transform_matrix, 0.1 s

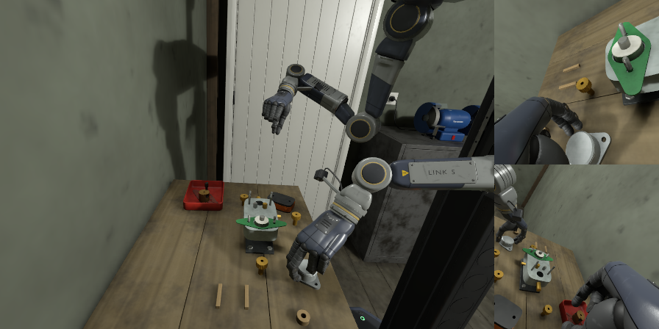R 396 -257 227, 16 27 -95, 48 82 31, 10, tips 15 29 125, 15 65 125, 6 43 74, -10 40 66, -21 39 59. L 361 127 25, 0 0 -100, -88 -47 0, 55, tips 15 -12 124, 23 -82 126, 6 -82 125, -10 -40 66, -22 -39 60. Base. Camera 534 518 430, -6 -92 -39, -100 4 6
right matrix: -0.865 0.478 0.156 0.396 0.502 0.823 0.266 -0.257 -0.001 0.308 -0.951 0.227; gripper: 0.010; thumb: 0.015 0.029 0.125; index: 0.015 0.065 0.125; middle: 0.006 0.043 0.074; ring: -0.010 0.040 0.066; little: -0.021 0.039 0.059
left matrix: 0.467 -0.884 -0.002 0.361 -0.884 -0.467 0.002 0.127 -0.003 0.001 -1.000 0.025; gripper: 0.055; thumb: 0.015 -0.012 0.124; index: 0.023 -0.082 0.126; middle: 0.006 -0.082 0.125; ring: -0.010 -0.040 0.066; little: -0.022 -0.039 0.060
base: 0.000 0.000 0.000

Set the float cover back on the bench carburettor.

right thumb: 0.015 0.028 0.125; middle: 0.006 0.044 0.074; little: -0.021 0.038 0.059
left matrix: 0.467 -0.884 -0.002 0.361 -0.884 -0.467 0.002 0.127 -0.003 0.001 -1.000 0.022; gripper: 0.054; index: 0.023 -0.081 0.126; middle: 0.006 -0.081 0.125; ring: -0.010 -0.041 0.065; little: -0.021 -0.038 0.060
